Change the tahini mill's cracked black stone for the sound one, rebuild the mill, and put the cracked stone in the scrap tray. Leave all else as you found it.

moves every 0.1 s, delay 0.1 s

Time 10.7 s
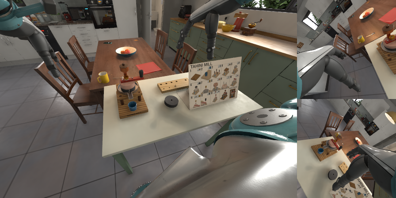C545 R534530334500600500441500581096t515488623i521606624m504606625e608497276 L421538322500600500559500419096t515512623i521394624m504394625e400516243

hold
Rt500499499i500502499
Rt500492497i500509496m500505498
Rt498484492i500518490m500514492
Rt499480487i500521486m500518488
Rt502483486i500519486m500518486
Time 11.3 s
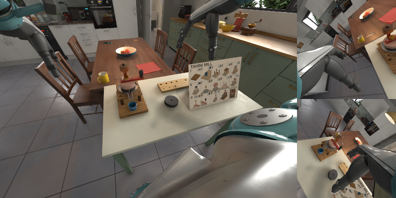C545 R534530334500600500441500581096t514477619i521615620m504615621e608497276 L421538322500600500559500419096t515512623i521394624m504394625e400516243

Rt501490490i500513488m500512489
Rt499496495i500505494m500507494
Rt499498498
Rt500499499
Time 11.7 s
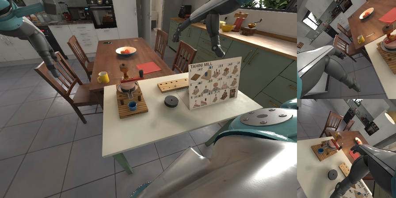C545 R534530334500600500441500581096t514464607i521630607m504630608e608497276 L421538322500600500559500419096t515512623i521394624m504394625e400516243

R500503500e502510508 L500504500e500510504
R499511501e505527519 L499512501e499529511
R499520502e505540525 L499521502e499544516
R499525502e504544524 L499526502e500549517
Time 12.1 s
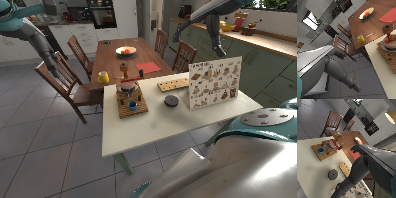C545 R534530333500600500441500581096t515464606i521630607m504630608e610504281 L421539322500600500559500419096t515512623i521394624m504394625e400524246

R500524500e502543521 L500525500e502547516
R501520499e500539518 L501519499e504542516
R501513499e498532514 L501511499e506534516
R501504499e498518510 L501503499e507520511
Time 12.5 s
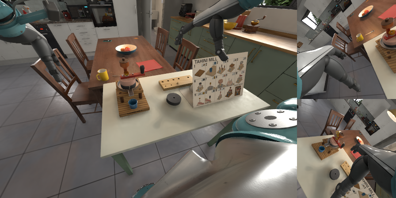C545 R537530330500600500441500581096t515464606i521630607m504630608e613511285 L424539318500600500559500419096t515512623i521394624m504394625e404532249

Le504507505
hold
R500501499
hold
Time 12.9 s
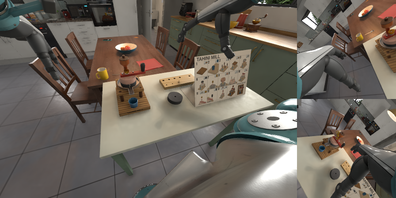C545 R537529329500600500441500581096t515464606i521630607m504630608e613512286 L424537318500600500559500419096t515512623i521394624m504394625e405533250

hold
B503502494
B508507481
B515513466
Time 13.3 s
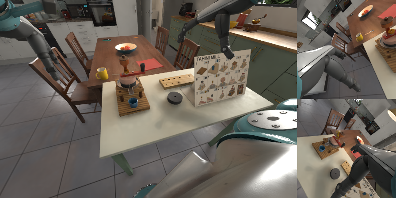C545 R537529329500600500441500581096t515464606i521630607m504630608e613512286 L424537318500600500559500419096t515512623i521394624m504394625e405533250

B521517453
B526521442
B530523435
B532524431
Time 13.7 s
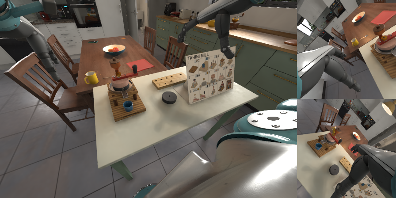C545 R537529329500600500441500581096t515464606i521630607m504630608e613512284 L424537318500600500559500419096t515512623i521394624m504394625e404533254

B531524431
B529523434
B527521441
B522517451
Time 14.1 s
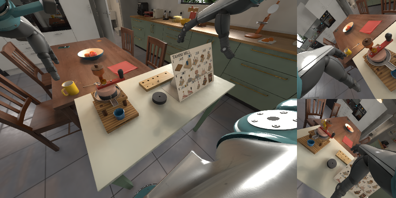C545 R537529329500600500441500581096t515464606i521630607m504630608e613512284 L424537318500600500559500419096t515512623i521394624m504394625e405533253

B516513464
B509508479
hold
hold
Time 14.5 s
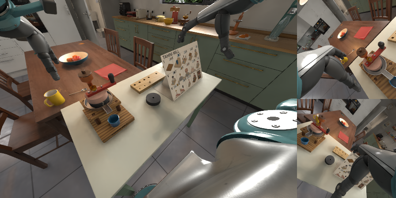C545 R537529329500600500441500581096t515464606i521630607m504630608e613512286 L424538318500600500559500419096t515512623i521394624m504394625e406533250

hold
hold
hold
hold
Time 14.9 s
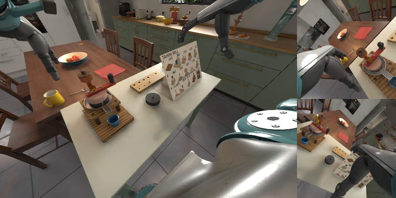C545 R537529329500600500441500581096t515464606i521630607m504630608e613512286 L424538318500600500559500419096t515512623i521394624m504394625e405533250

R499500501501499501500
R497500504502498502500
R495499508504497503500
R492499512506495504500e501506504
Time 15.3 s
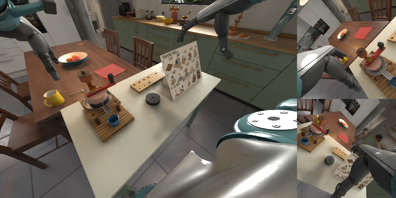C545 R536529330498600502439497580096t515464606i521630607m504630608e613514287 L424538318500600500559500419096t515512623i521394624m504394625e405533250

R489498516509493505500e501508505
R486497519512491506500e501512508
R483495521514489507500e500515512
R480493522516488508500e500517513
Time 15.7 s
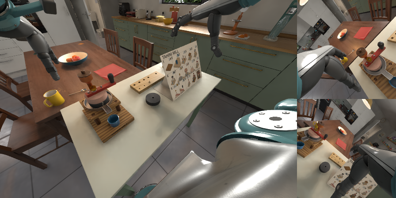C545 R531528338489598516432481571096t515464606i521630607m504630608e614518291 L424537318500600500559500419096t515512623i521394624m504394625e405533250

R477491523520487509500e499519514
R473489523523486509500
R469485521526484509500
R465482518529483509500e492520521
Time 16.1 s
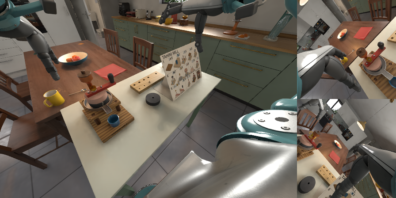C545 R518522350469585543423451541096t515463606i521630607m504630608e612526298 L424538318500600500559500419096t515512623i521394624m504394625e405533250

R462478512532482509500e489520523
R460474506535482510500e487519524
R460470500539483510500e485517523
R463466495543485510500e484514521
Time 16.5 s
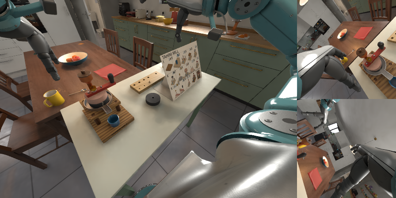C545 R503512354448556564426433498096t515463606i521630607m504630608e606534308 L424538318500600500559500419096t515512623i521394624m504394625e405533250

R472467492544489509500e487511517
R483470493543493508500e491506511
R492475494542496506500e496503506
R497482492541498503500
